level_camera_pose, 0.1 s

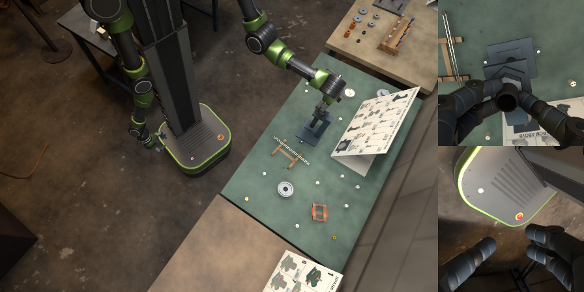R -355 1402 642, 39 84 37, -2 -40 92, 30, tips 0 -24 145, 12 23 146, -12 23 146. L 470 1063 653, -3 100 0, 79 2 61, 13, tips 0 14 145, 12 -17 146, -12 -16 146. Base. Camera 2042, -2 92 40, 100 2 0
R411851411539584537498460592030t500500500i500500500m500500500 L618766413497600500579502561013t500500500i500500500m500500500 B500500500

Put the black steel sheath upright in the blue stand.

L618766413497600499579503562001t500482492i500516494m500515494
